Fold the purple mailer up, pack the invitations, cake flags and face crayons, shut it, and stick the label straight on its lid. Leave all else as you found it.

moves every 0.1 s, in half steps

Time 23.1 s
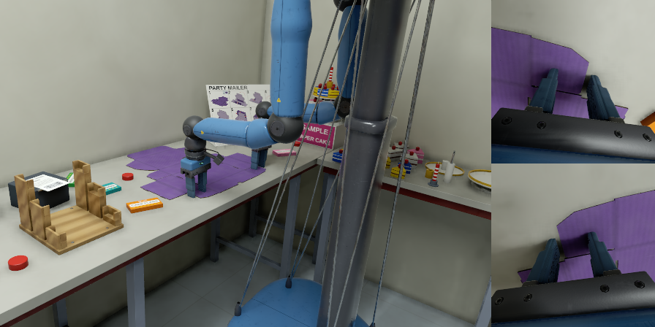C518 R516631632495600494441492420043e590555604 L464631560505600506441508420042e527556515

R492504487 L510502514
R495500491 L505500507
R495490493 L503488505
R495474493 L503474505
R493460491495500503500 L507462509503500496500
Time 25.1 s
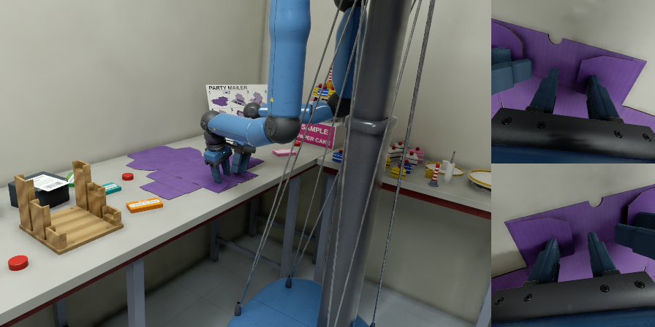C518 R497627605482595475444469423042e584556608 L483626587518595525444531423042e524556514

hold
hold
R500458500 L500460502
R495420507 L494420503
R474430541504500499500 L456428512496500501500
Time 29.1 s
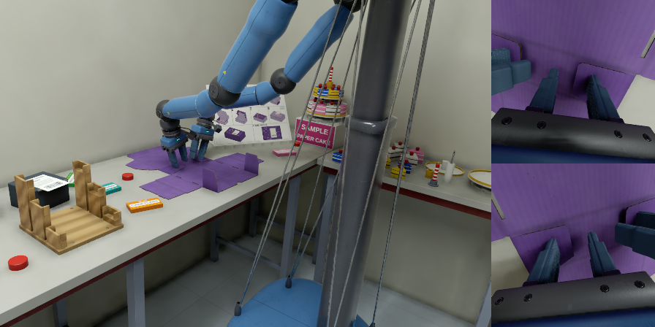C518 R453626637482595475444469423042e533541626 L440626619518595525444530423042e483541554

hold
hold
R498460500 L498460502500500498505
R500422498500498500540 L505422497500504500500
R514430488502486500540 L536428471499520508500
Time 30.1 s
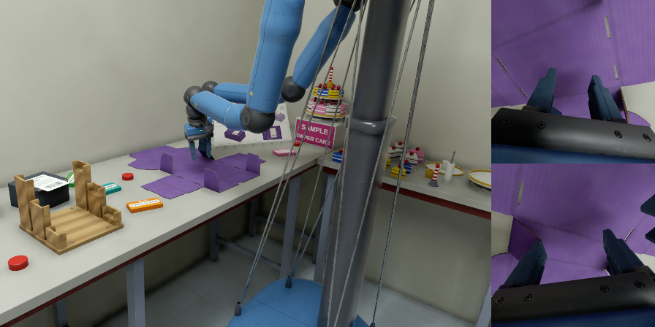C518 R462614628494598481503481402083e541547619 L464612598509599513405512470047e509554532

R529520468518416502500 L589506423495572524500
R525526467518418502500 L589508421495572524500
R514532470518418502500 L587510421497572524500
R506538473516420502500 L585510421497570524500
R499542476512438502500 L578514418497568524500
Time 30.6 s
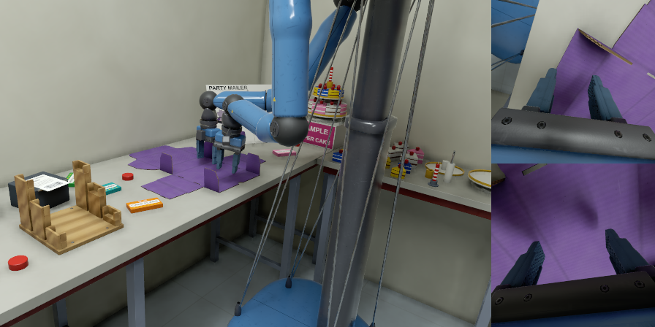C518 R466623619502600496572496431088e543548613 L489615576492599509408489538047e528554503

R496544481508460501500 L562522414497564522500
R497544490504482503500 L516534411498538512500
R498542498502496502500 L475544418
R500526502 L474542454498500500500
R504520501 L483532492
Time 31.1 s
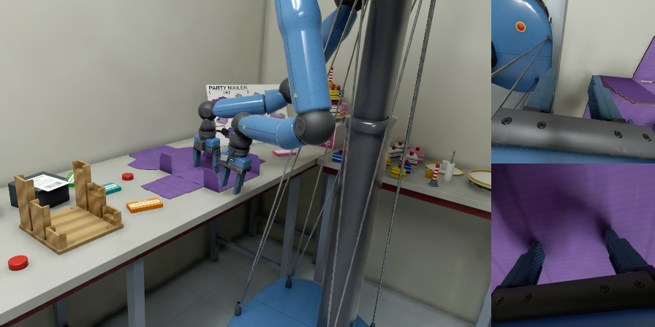C518 R465630618500600500580500440087e540547612 L491624557486598510421483559047e541547486

L480512513
L477492517
L478476515502500500500
L478468515504500503500
L476468517503500505500
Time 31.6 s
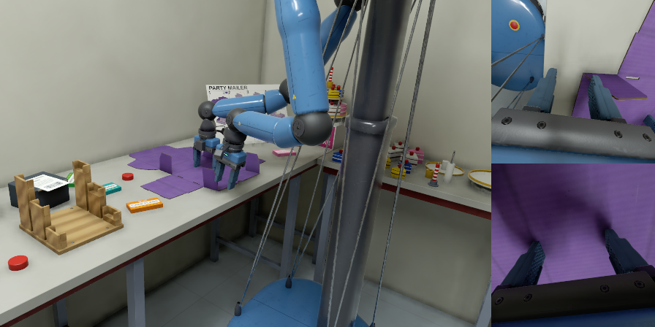C518 R465630618500600500580500440087e540547612 L485620561485598512421481559046e540549491

L471470522505500507500
L464472527505498509500
L459474531505498509500
L457482533507500507500
L455490534507500507500
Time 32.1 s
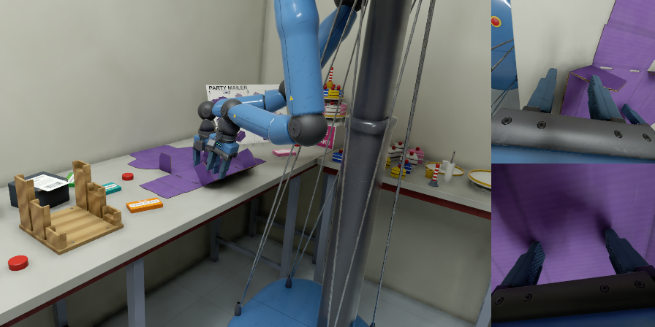C518 R465630618500600500580500440088e540547612 L476613568478596517423473557046e538551495

L453498534505500509500
L453506534505500509500
L455512532507500509500
L458516531507500509500
L470510528508500513500
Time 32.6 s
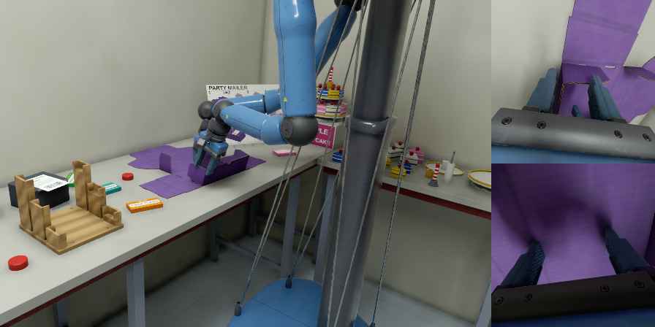C518 R465630618500600500580500440088e540547612 L465614576469592523426462555046e534553502

L488502531512500516495
L511500540
L529504552504500503490
L536514559507504495500
L539524558512508485490
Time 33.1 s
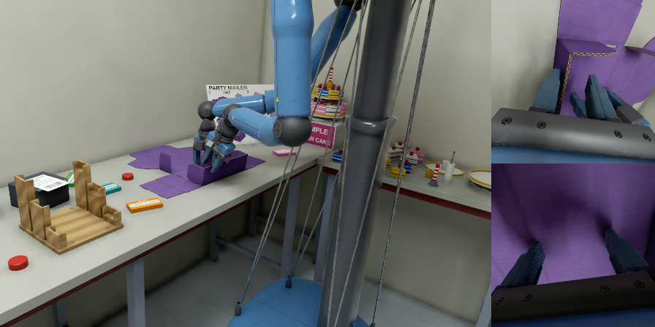C518 R465630618500600500580500440088e540547612 L472616587467590529428456554034e530554501

L534530549509508475500
L529532542503508466500
L527530524482504451500
L525524509467500443465
L516510504475500462500
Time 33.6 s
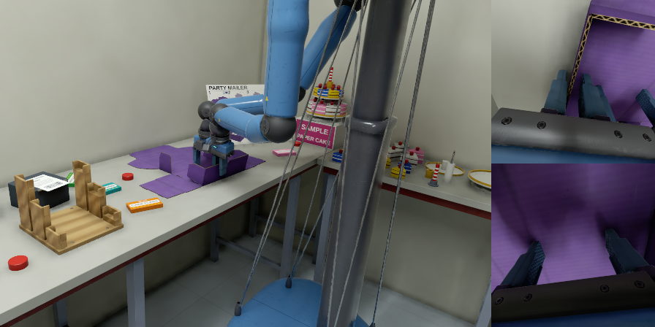C518 R465630618500600500580500440088e540547612 L480623594505598518420493559013e522556516

L504502503490500486500
hold
hold
hold
R497494526 L500506502
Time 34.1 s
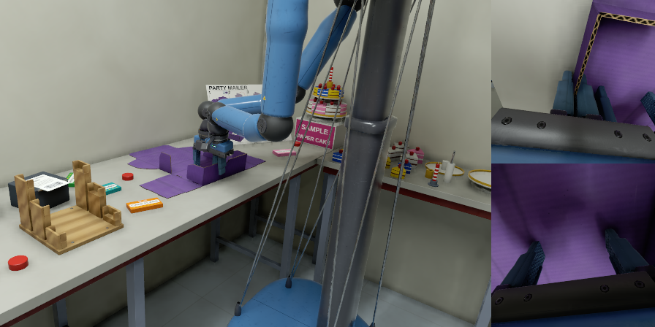C518 R465630618500600500580500441088e540547612 L480623594507598516420495560007e520556518

R489472555498502498500 L500510502
R479466580500504500500
R481476592 L500510498
R481482598500502502500
R481482592
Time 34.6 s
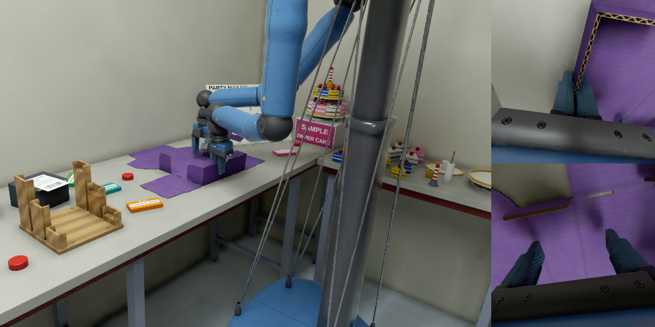C518 R460623642500600499579500439088e535543620 L480623594507598516420495560007e520556518

R497490564502502500500
R515498538
R528500532
R530500534
R526502520
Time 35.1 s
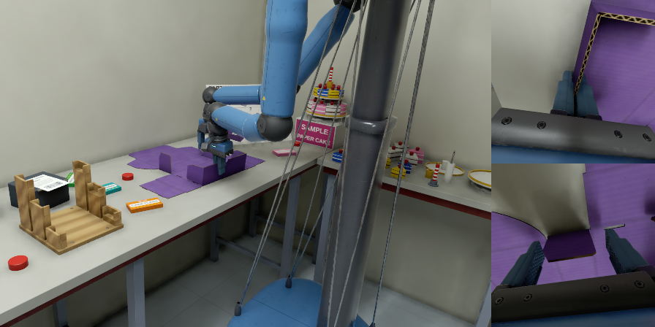C518 R466623653500600500579500438088e537544625 L480623594507598516420495560007e520556518

R520500499
R518488488
R521478483
R527476477
R532476474498500498500
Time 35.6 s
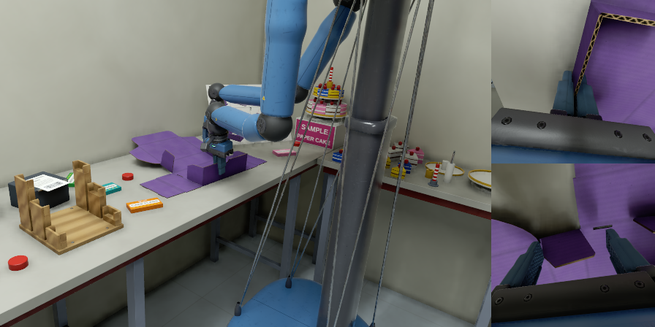C518 R471617650499600501578501438089e545548622 L480623594508598516421496561007e520556518

R534478472497500495500
R534482470
R537488469495500493500
R537492469495498493500
R537498469493498493500
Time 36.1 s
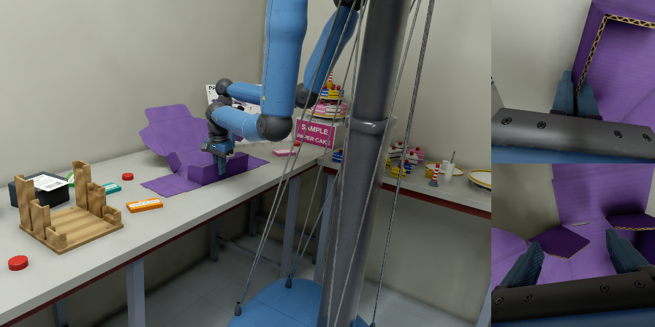C518 R480612643501600499579499438089e554552618 L481623594508598516421496561008e520556519

R537506469491500491500
R536516471491500489500
R534524474
R524526483
R513524492495500491500
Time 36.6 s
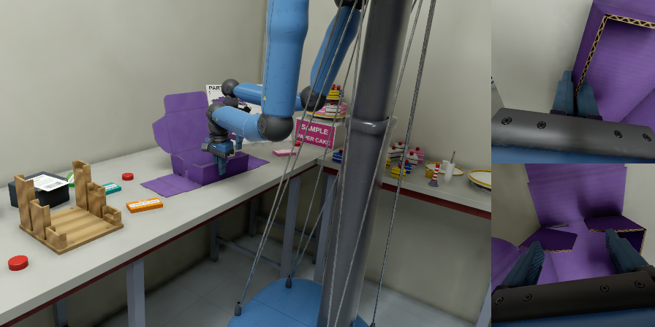C518 R486612637503600497578496438088e560553615 L481623593507598516421496561008e520556519

R506522499
hold
R506524499
R515538492500500498500
R524550487505500505500 L496510501500496498518
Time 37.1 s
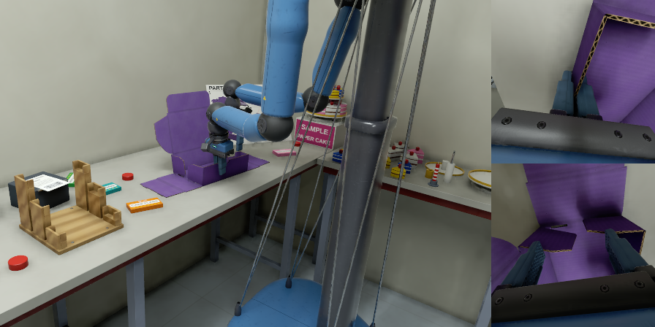C518 R487613636499600500579501438087e562554614 L481623593507598516421496561008e520556519

R523548491504500501500
R515542496497500494500 L496510501498494498500
hold
L495506503
hold
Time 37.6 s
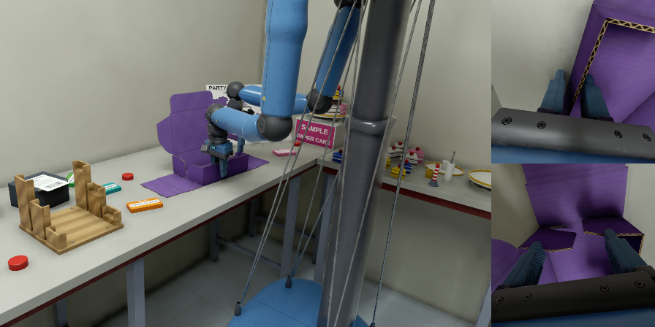C518 R488613636497600502578504438086e566555613 L480625593508598516420497560026e520556519

L498496502500500500522
L496476499
L492454497
L491444495
L489446494498494500500
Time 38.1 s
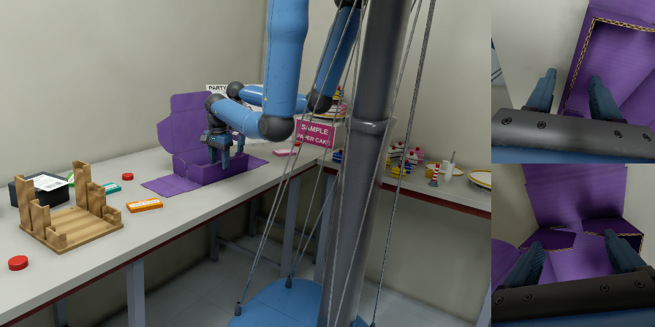C518 R488613636497600501579503438086e566555613 L479614592507598516420496559048e521556518

L476456495494464497500
L458470494490432497500
L446482497488416496500
L442490498488410496500
L440496498488408496500
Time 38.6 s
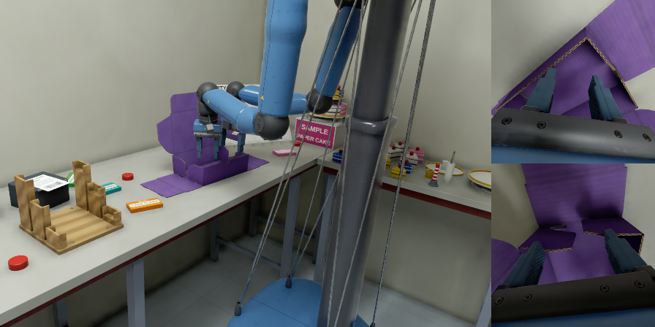C518 R488613636497600501579503438086e566555613 L467607590501599510400502493048e517556522

L439496500488408496500
L439498500488408496500
L441502500488412496500
L451516503490436497500
L461532505494464497500
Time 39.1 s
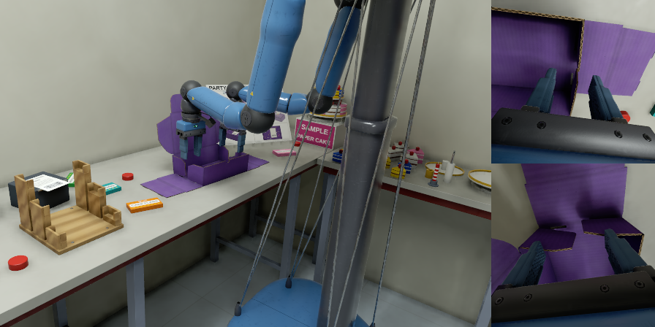C518 R488613636497600501579503438086e566555613 L453609589500600501431501427048e508554531

L477554503498484500500
L492572503
L497578504
L499574504
L500556502500500500500
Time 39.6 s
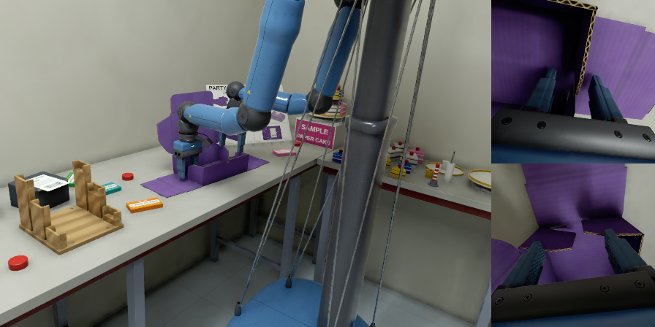C518 R488613636497600501579503438086e566555613 L451628589500600500435500424048e505554534

L498536502500500500460
L497516504500500500460
L498506502500500500460
hold
hold
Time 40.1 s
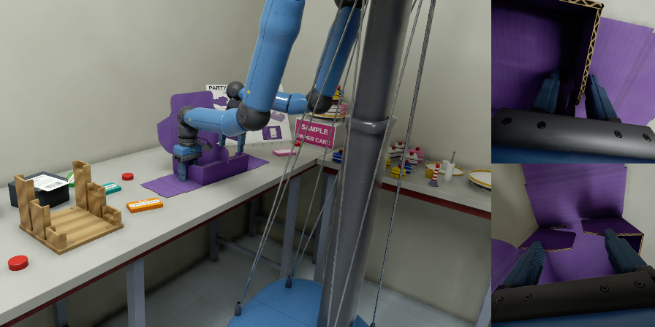C518 R488613636497600501579503438086e565555613 L451630589500600500435500424031e505553534

L500506502498500500462
hold
L498506502500500500500
hold
hold
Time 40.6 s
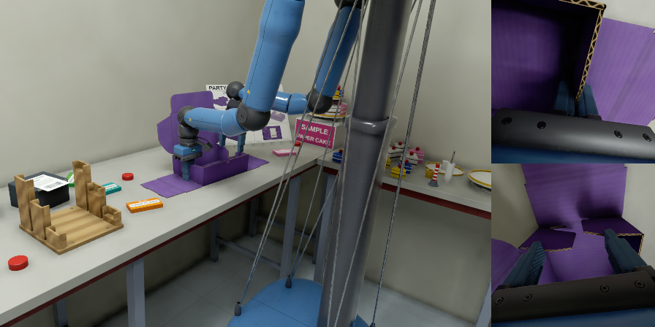C518 R488613636497600501579503438086e566555613 L451630590500600500435500424006e505553534

R512500498497502494460
R516464500497506494460
R519448521496530497460 L498506500503500496500
R535456541494556499460 L498504500507500495500
R547478553492568499460 L500504500507500493500
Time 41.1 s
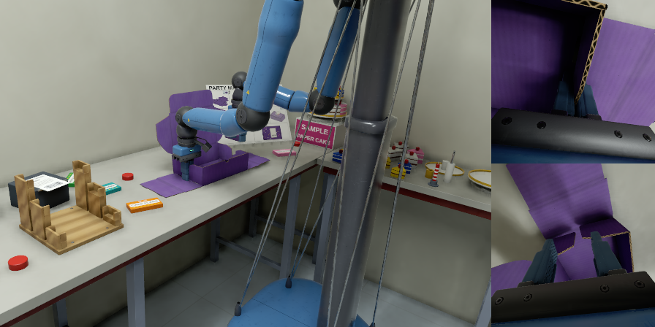C518 R495604642499600497557498418048e568555613 L451630590502600503435504424006e505554534

R550496559492570499460 L500502500507500493500
R550504559494570499460 L500500500507500493500
R550506559494568499470 L500500500507500493500
R551508557494568499500 L500500500507500495500
R551510557494570497500
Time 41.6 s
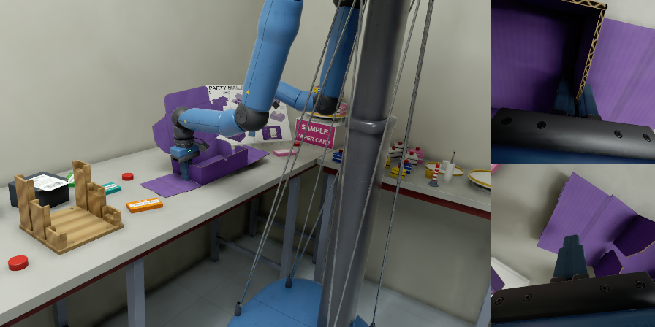C518 R510605658496600491493491401000e573556613 L451630590507599508435511425006e504554533

R551516557494570497500
R547526553494568499500
R535544539494566499500
R521562523494560499500
R509572509498536500500
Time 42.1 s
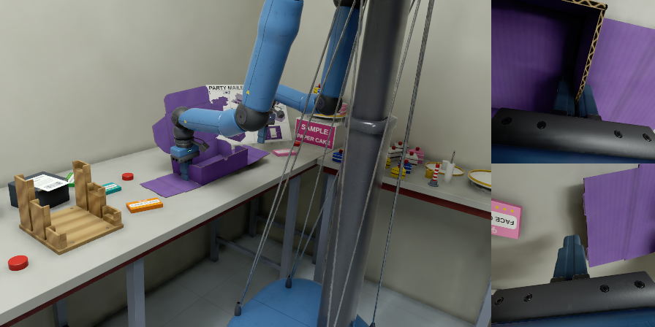C518 R519617669491599489437485424000e575556614 L451630590507599508435511425006e504554533

R500574498500512498500
R495566493
R491550493
R488522486
R483494479500500502500
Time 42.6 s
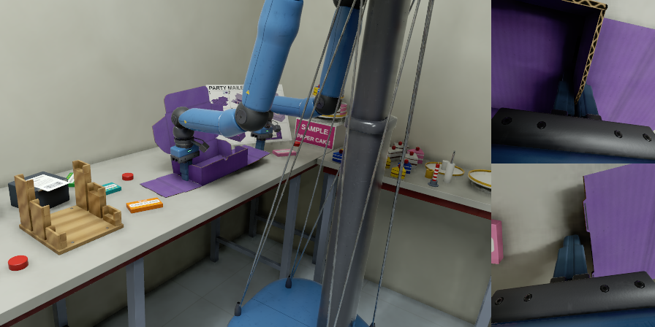C518 R517629666491599489435486425000e574556615 L451630590507599508435511425006e504554533

R483472479497500504500
R486456482495500505520 L500502500500500500500
R486446482 L502504500498500502500
R484440482498498502540 L504506503493500505500
R473438478503498505540 L504510503491500507500
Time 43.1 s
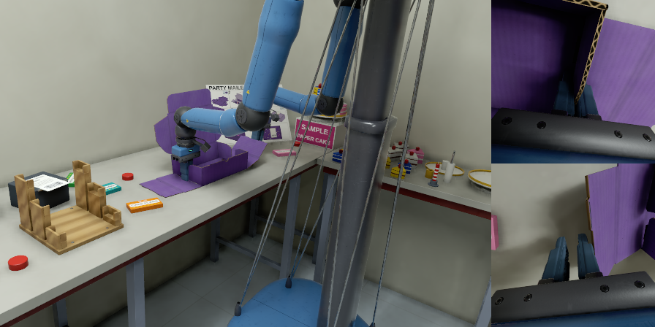C518 R513615662488598488436483425024e576556613 L450630589502600503435504424006e505554533

R459440474507500509540 L502512502491500507500
R448448467509500511531
R441458458510500514500
R439472445508500515500
R440484437504498519500
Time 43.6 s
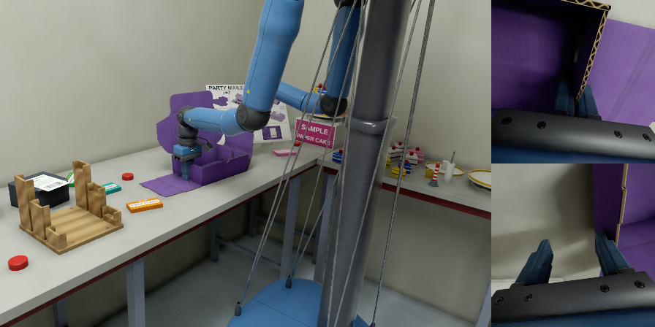C518 R498604650475597496438481424062e579556609 L451630590500600500435500424006e505553534

R445498442501496522500
R454512451499496524500
R459522458497494526500
R465528463496494528494
R468528467501496524500
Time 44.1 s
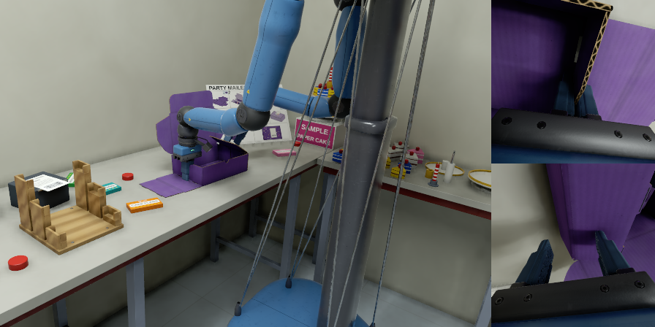C518 R487608637453588494447467422062e585556606 L451630590500600500435500424006e505553534

R472530470506498517500
R481530479517502506500 L500512500500500500500
R492532487529510498500
R497532492533514492500
R500534498532516490494
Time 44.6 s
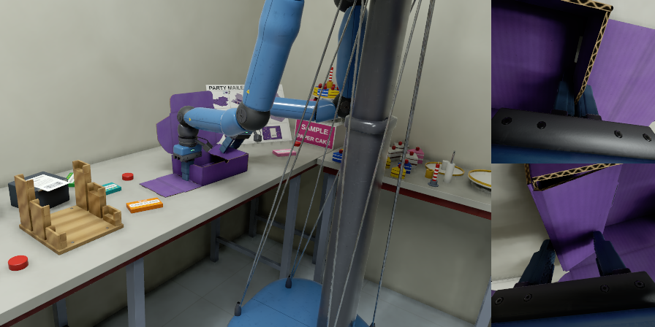C518 R484615633452586517442484420052e589555606 L451630590500600500435500424006e505553534

R502534502529516492500
R504536501523512495491
R505534505516508498500
R505536505510506499490
R507532507506504499489
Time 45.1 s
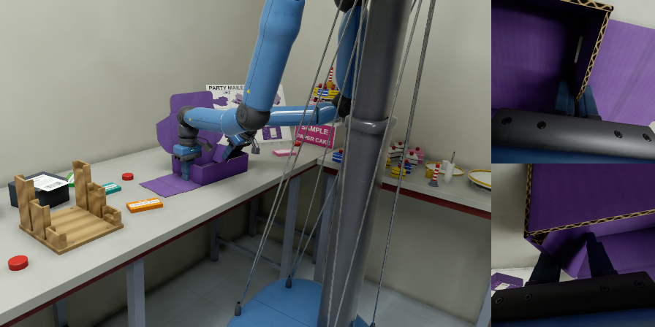C518 R486621634455581537435499424037e589555608 L451630590500600500435500424006e505553534

R507530507500502498490
R507528509499500496490
R507526509499500494490
R509524509501502494490
R509522509503504492490
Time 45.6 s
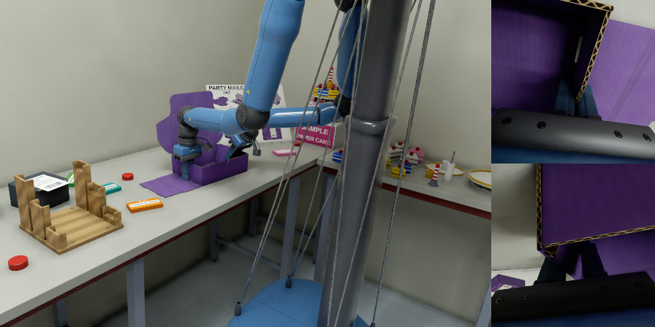C518 R487623636455581537435499424022e590555608 L451630590500600500435500424006e504553534

R511518512503504492490
R509516511503504492490
R507514509503504492491
R505514507503502494492
R505514507503502494492
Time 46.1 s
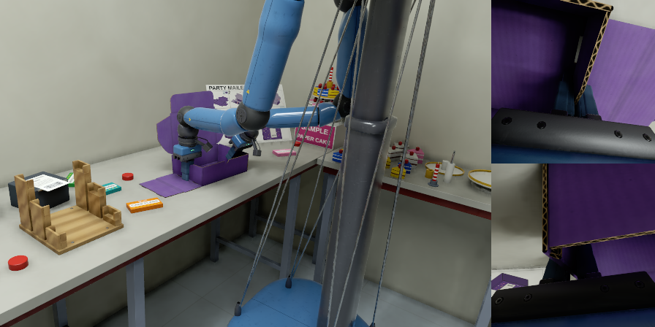C518 R488623636456581539434500425014e590555608 L451630590500600500435500424006e505553534

R505514505503502494493
R503514505503502494493
hold
hold
hold
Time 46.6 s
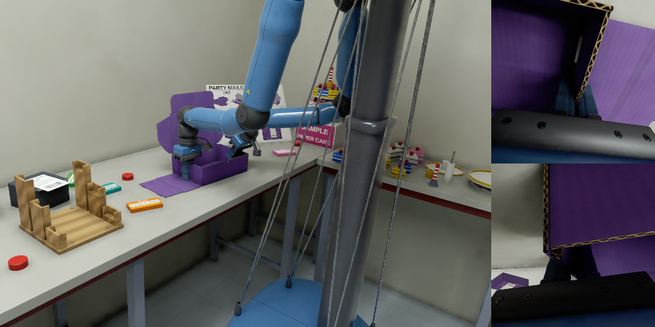C518 R488623637457581539434501425014e590555608 L451630590500600500435500424006e505553534

hold
hold
L500512498500500500516
R503512505501502496500
hold
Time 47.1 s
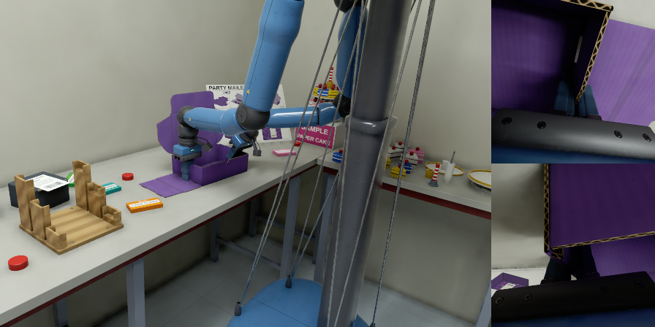C518 R488623637457581539434501425013e590555608 L450630589499600500435499424013e505553534

hold
hold
L505512505
L505490505
L505448505
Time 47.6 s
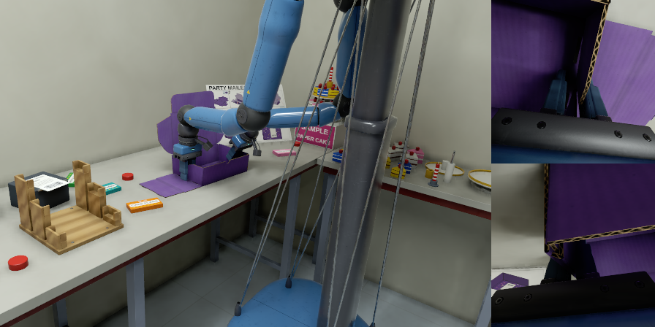C518 R488623637457581539434501425013e590555608 L451628590500600500434500424022e505554534

L500412502
L498402500
R503512505500502498500 L484416484500500498478
R505510507496502499500 L458440454503500494500
R505508507494502503500 L437466431505500493500
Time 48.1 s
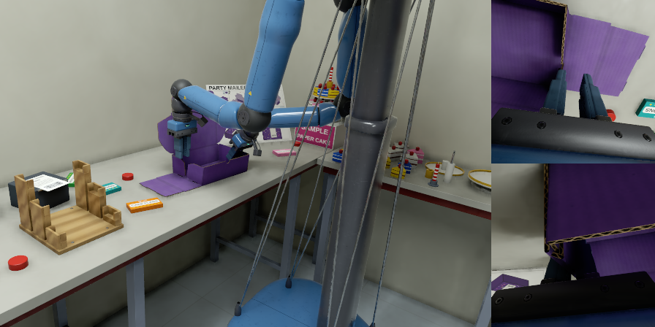C518 R488623637456581538434499425013e590555608 L445606583502600502434503425022e506554531

R505506507494502503500 L430488420507500495500
R505504507494502503500 L430500418507498495500
R505502507491502505500 L430504418505498495500
L434516422505500497500
R501502504496500499500 L441538429505500497500
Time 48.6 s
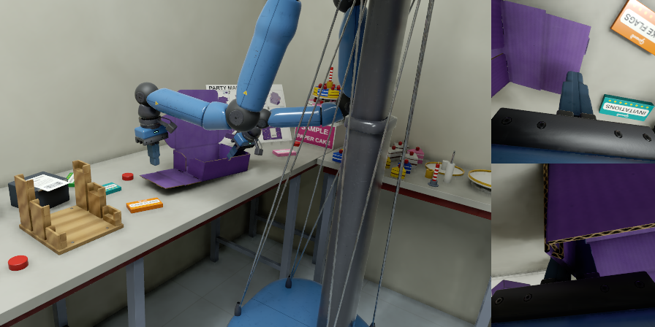C518 R488623638452581534434492425013e593555607 L426608560507599509435511425000e498553528

R502502502498500500500 L458566452505500497500
L482590481502500498500
L500592500
L505570507
L511538512
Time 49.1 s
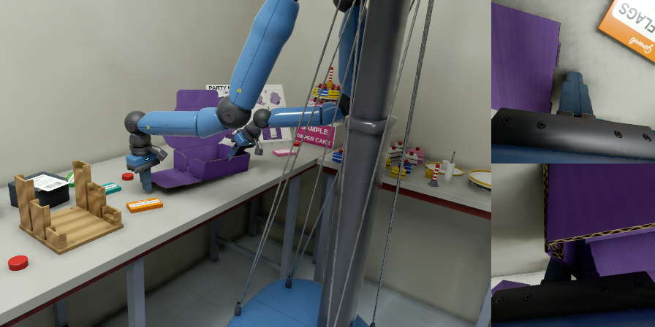C518 R488623638452581533434492425013e593555606 L423629557509599510436514425000e492551528

L518510519500500500500
L519484523502500498500
L515464520505500497500
R500504500501502496500 L514450516505500497520
R499508496505500493500 L514444516
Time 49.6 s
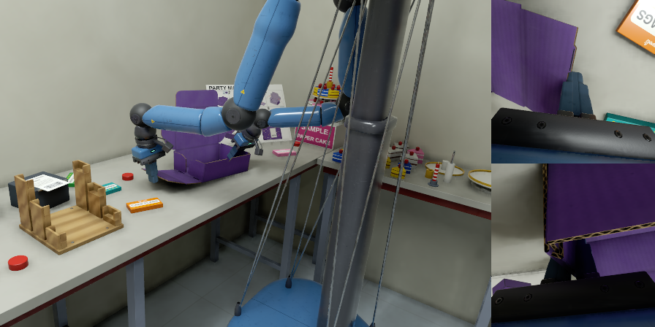C518 R489623638454581535433494426013e593555607 L427620562511599513436517425000e495552528

R497512495507500491500 L515440524502500500540
R497518495507500491500 L515438538505500505540
R498518498505500493500 L521444551509500509540
R498518498 L530454563511500512532
L537468568515500512500
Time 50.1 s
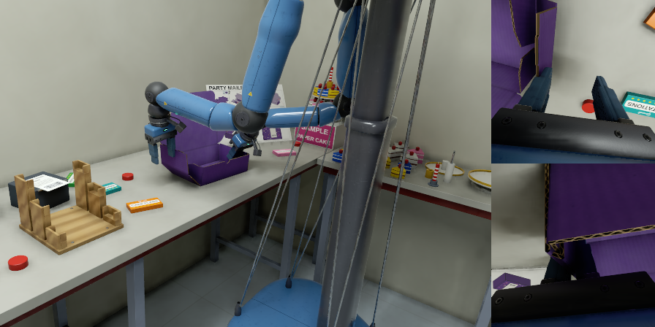C518 R488623637458581540433501426013e590555608 L434605574503598520434517427061e502554527

L547482569517500508500
L550494565520502505500
L545508559524504503500
L537520551526504502500
L530526544528504500500
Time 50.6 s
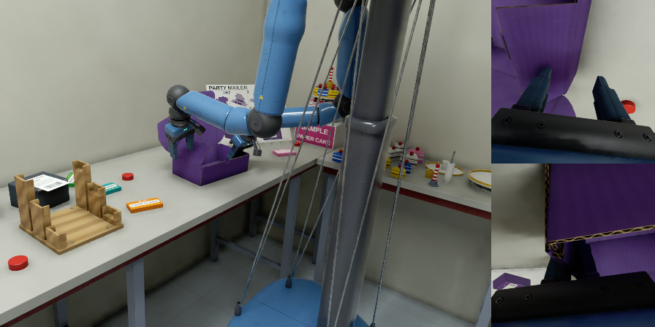C518 R488623637458581539433501426013e590555608 L447606590499592540431529433061e513556524

L525528538526506502495
L524530533519504507500
L521532527510498514500
L516532516499492524500
L509532507490488531500
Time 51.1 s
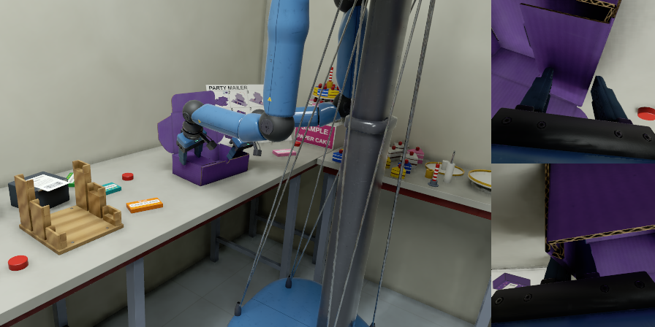C518 R488623637458581539433501426013e590555608 L452613597485586548429525434055e521556518

L502532500488486531500
L500538498486486528494
L499542494489486525500
L499544494493490519490
L497538494498492514500
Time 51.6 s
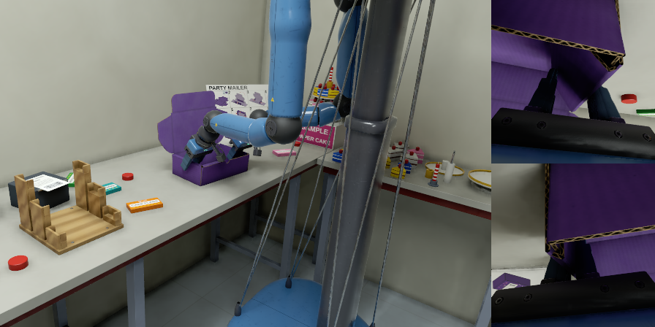C518 R488623637458582540433501426013e590555608 L451620595458583538434501425043e525555512

R498518498 L499538496499496506490
L497532495500498502489
L497526495500498498490
L497520495500498498465
L496516497498496500500
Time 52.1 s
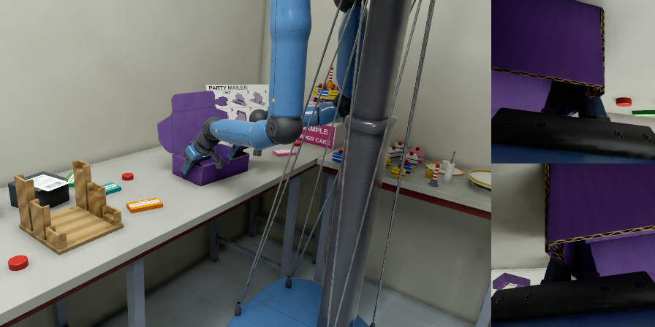C518 R488624637458582539433501426013e590555608 L450623592457582538434500425018e526555512

L498514500498496502500
L496514497495494503500
L496512497494494503500
L494512497494494503500
hold
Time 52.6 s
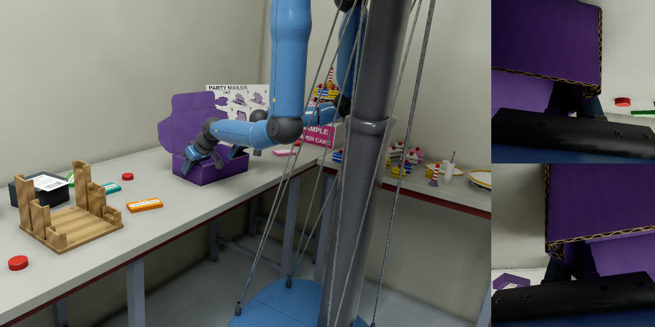C518 R488624637458582539433501426013e590555608 L449623592457582538434500425015e526555512

L496512497
hold
hold
L496512497494494503500
R488514511503498496500 L489508505494492503500
R470506526503492496500 L477502517494488503500
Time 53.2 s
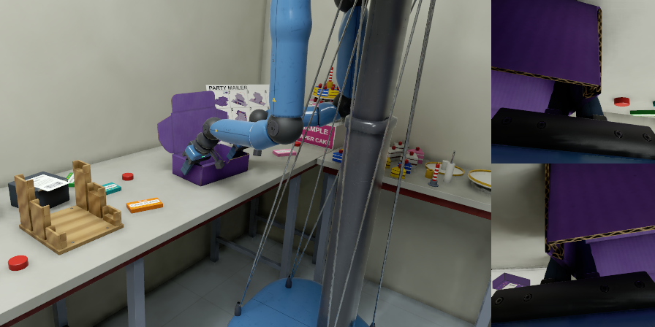C518 R488624638458582539434502425013e589555608 L449623592456582537435500424015e526556512

R454502542500490498500 L468500528494486503500
R449502546500490498500 L463500531494484503500
R452502544503490496500 L466502530495486503500
R454502540502490498500 L470500528495486503500
R468502530502492498500 L477500521494488501500
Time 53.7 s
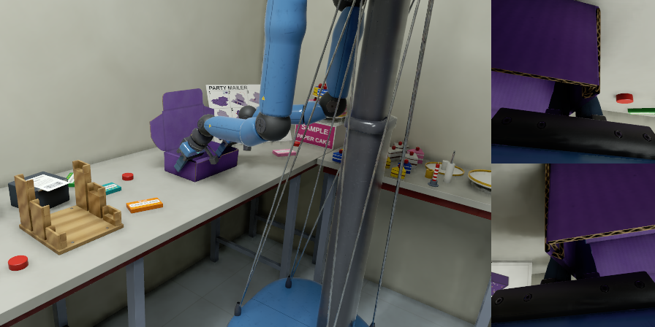C518 R475624649454582534442501419013e577556609 L441623600452582532443499418014e518556521

R484502514 L486500510496492501500
hold
hold
hold
R502506502507506495509 L494504497489490505509
